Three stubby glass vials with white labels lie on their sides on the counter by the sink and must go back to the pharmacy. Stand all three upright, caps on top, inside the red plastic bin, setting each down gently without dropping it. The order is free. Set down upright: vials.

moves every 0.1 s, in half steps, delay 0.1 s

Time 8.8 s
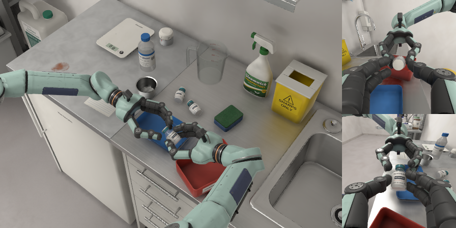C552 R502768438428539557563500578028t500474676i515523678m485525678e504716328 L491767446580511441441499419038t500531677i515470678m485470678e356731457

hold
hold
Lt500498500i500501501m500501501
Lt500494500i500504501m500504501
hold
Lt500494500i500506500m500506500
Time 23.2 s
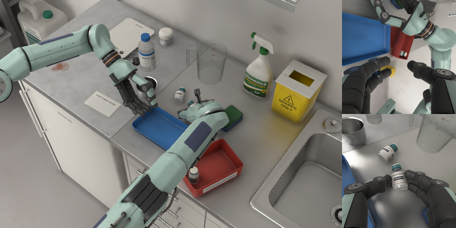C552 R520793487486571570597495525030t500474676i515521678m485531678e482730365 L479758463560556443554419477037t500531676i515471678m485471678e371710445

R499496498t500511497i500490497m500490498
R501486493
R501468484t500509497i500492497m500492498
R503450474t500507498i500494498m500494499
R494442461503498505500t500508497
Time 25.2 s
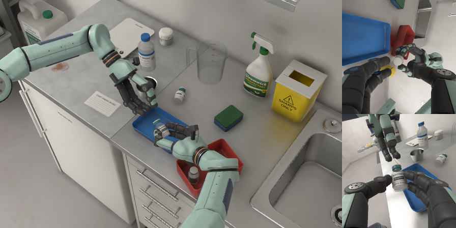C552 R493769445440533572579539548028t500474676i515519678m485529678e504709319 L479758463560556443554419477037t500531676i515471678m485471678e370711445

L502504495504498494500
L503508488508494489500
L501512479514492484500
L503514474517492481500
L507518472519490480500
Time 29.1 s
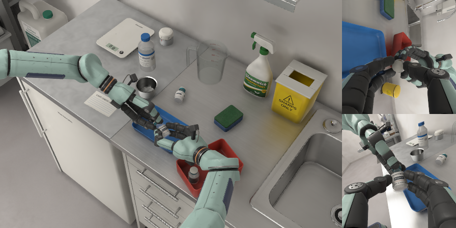C552 R493768444440533572579539548028t500474676i515519678m485529678e504709319 L485765454577550461538414465015t500519676i515481678m485481678e355700446

Rt500499500i500501500m500501500
hold
Rt500499500i500501500m500501500
Rt500499500i500501500m500501500
Rt500495500i500505500m500504500
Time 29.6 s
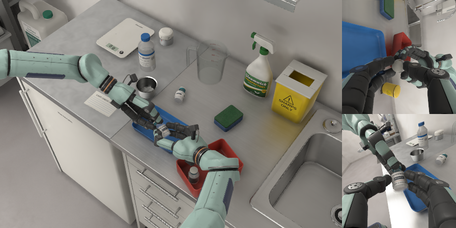C552 R493768444440533572579539548031t500472676i515521678m485531678e504709319 L485765454577550461538414465015t500519676i515481678m485481678e355700446

Rt500490500i500514500m500508500 L500498500
Rt500492500i500517500m500506500
Rt500496500i500511500m500503500
Ri500503500m500499500
Rm500498500
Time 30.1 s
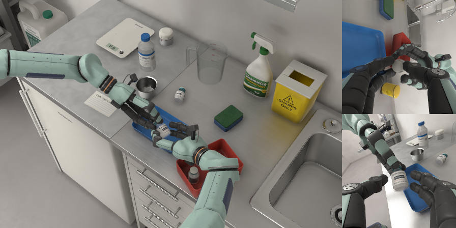C552 R493769445439533572579539548051t500463676i515537678m485538678e504709319 L485765453578550461537414465015t500519676i515481678m485482678e355700446

R503498496i500498500m500497500 L496498502
R508496489m500498500 L493494508502500499500
R515492477499500503500 L494486510506502499500
R525484461495502504500 L502478504514504502500
R535480443487504511500 L519472489527508505500
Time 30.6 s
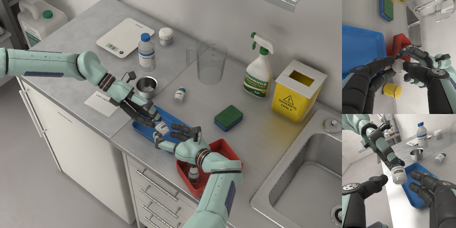C552 R495768441439533572578541547049t500463676i515535678m485535678e504709318 L484763455577551462537415462015t500519676i515481678m485482678e354699446

R542474426478504519500 L541466469539514508500
R544476416472506525500 L558464454548518508500
R540476414467508529500 L569470444552520510500
R536478414464510531500 L570474439553522512500
R536476414460510533500 L572484438553524512500
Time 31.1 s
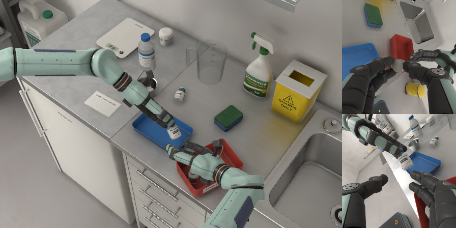C552 R506761421437537568570565530049t500463676i515535678m485535678e502701308 L497756445568569475533440427015t500519676i515481678m485482678e367689433

R538476413460510533500 L574496437554526514500t500491497i500509497m500507498
R539476410458510534500 L579512433553528518500
R540476405455512535500 L583522428554530520500
R540478407456512533500 L579530433550532520500
R534480419460510528500 L570530442545528518500
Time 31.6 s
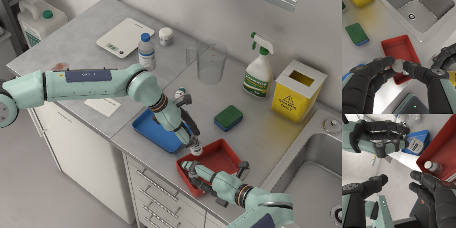C552 R516755396433542561548588493049t500463676i515535678m485535678e499694302 L517758428552585496515486402015t500519676i515481678m485482678e392689410

R524484439470508521500 L552526457534522515500
R516488459480504514500 L534516470523514511500
R507494479488502508500 L517508485512508507500
R502498495
hold
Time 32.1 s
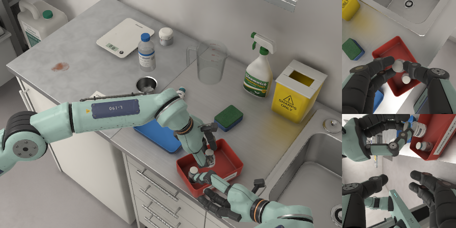C552 R521752384430544557534590473049t500463676i515535678m485535678e499693299 L527763420542590509500509400015t500519676i515481678m485482678e410701394

hold
hold
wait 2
L501500502
L501502502
hold
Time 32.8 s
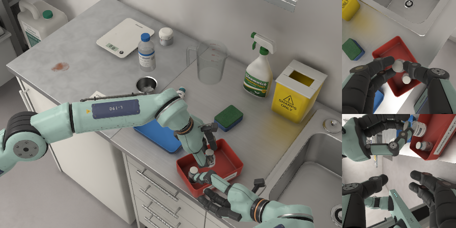C552 R521752384430544556534590473049t500463676i515535678m485535678e499693299 L527763420543590509500509400015t500519676i515481678m485482678e411702394

hold
hold
L497508499503506501500
L497520499505514502500
L500534500507522501500
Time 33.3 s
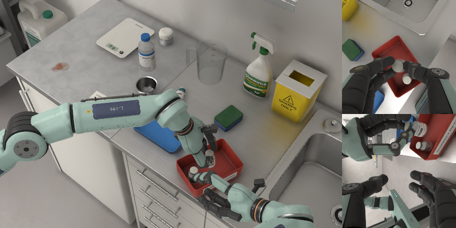C552 R521752384430544556534590473049t500463676i515535678m485535678e499693299 L527765420542590508497511401015t500519676i515481678m485482678e411702394

L500546500508526503500
L500554500506526504500
L500556500505520502500
L500548500503510501500
L497536499
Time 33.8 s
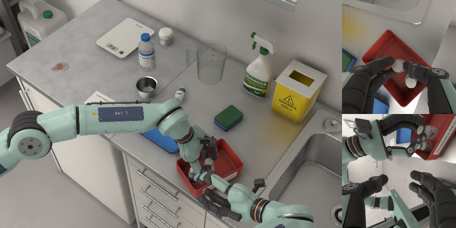C552 R521752384430544556534590473049t500463676i515535678m485535678e499693299 L527778420542591505477516404015t500519676i515481678m485482678e411705397

L498524501
L498516501500500500500
L500508500
L500504500
hold
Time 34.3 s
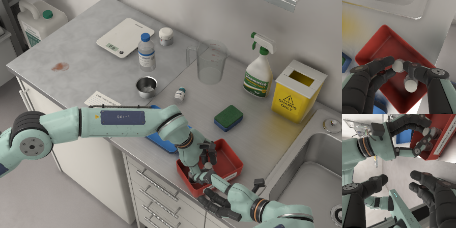C552 R521752384430544556534590473049t500463676i515535678m485535678e499693299 L527783420542591505477516404015t500519676i515481678m485482678e412707398

hold
Rt500503500i500496500m500496500 Lt500495499i500505499m500504499
Rt500504500i500495500m500495500 Lt500501500i500501500m500501500
Rt500504500 Li500499500m500499500
Rt500501500i500499500 Lm500499500
Rt500505499i500496499m500496499 Lt500501500i500499500m500498500
Rt500502500i500499500m500499500 L500502500
Rt500503499i500497499m500497499 Lt500505500i500495500m500494500
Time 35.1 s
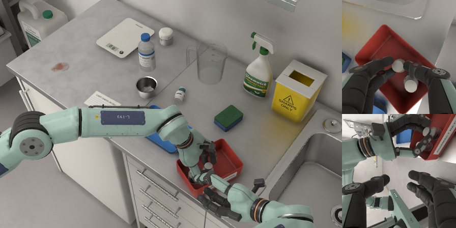C552 R521752384430544556534590473040t500468676i515530678m485530678e499694299 L527783420542591505477516404018t500521676i515479678m485481678e412707398

Rt500499501i500501501m500501501 Lt500508500i500492500m500492500
hold
Li500497500
Lt500501500m500499500
Li500501500
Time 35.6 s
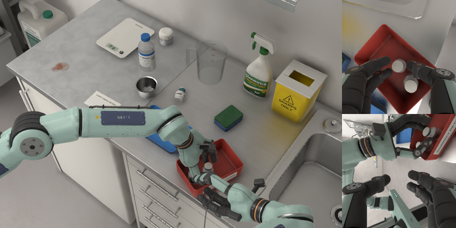C552 R521752384430544556534590473039t500469677i515530679m485530679e499693299 L527783420542591505477516404034t500529676i515472678m485473678e412707398

L497494499
L493486499
L487472502e486480507
L480458505500498500500e479470508
R496500506 L473446518500490500500e475460503
R490500516 L469442533503482501500e475458499
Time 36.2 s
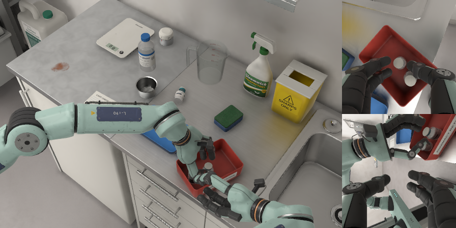C552 R521752384430544556534590473039t500469677i515530679m485530679e499694299 L524778420542591505477516404034t500529676i515473678m485473678e409703399

R482500536 L468444558504470500500
R472500556 L469456582504460498500
R463498576 L469470597505454496500
R455498591 L470484603505450493500
R453500592 L471498605506448490500
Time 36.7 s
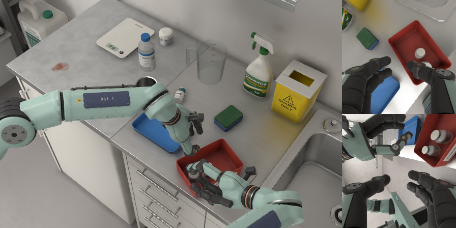C552 R515752395430544556534590473039t500469677i515530679m485530679e498693305 L516765438539590520506519402034t500529676i515473678m485473678e404694399

R458500583 L472514607507448488500
R467500565 L472524607508448485500
R477500544e498504519 L470528608509450482500
R487500524e501504506 L470530608511450481500
L470532608512452479500
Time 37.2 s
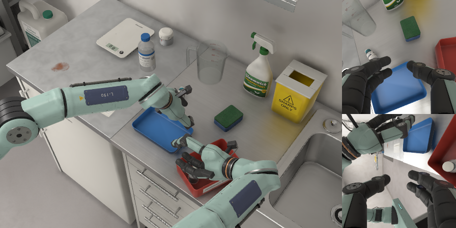C552 R505752415429544556534590473039t500469677i515530679m485530679e496694315 L508768467535583543553520418034t500529676i515473678m485473678e404696401

L475528599511456477500
R500498500 L476526587511462477500
L482520569508470480500
L488514548506480486500
L493506528505490491500
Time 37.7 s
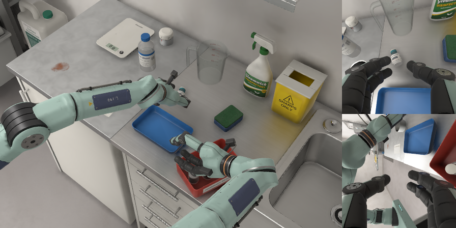C552 R505752416430544556534590473039t500469677i515530679m485530679e496694315 L501775492530573561582512445034t500529676i515473678m485473678e408703402

L496504511503496496500
hold
hold
hold
L501504502t500502500i500498500m500498500
